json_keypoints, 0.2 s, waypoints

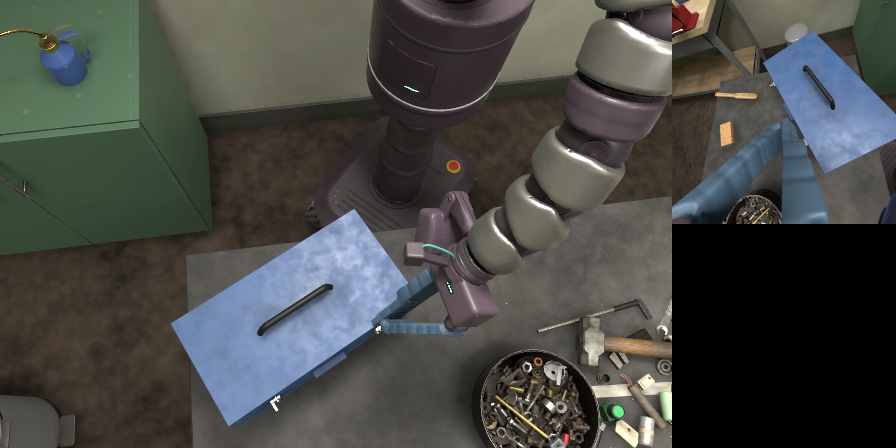R 572 263 309, 56 -24 -79, -59 -78 -18, 0. Camera 729 275 1134, -27 -20 -94, -61 79 1
{"arm": {"points": [504.2, 292.0, 403.2, 577.9, 270.5, 310.4, 566.0, 254.9, 306.8]}}

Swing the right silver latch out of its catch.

{"arm": {"points": [504.7, 307.5, 364.0, 583.8, 285.9, 275.8, 576.8, 267.2, 276.3]}}
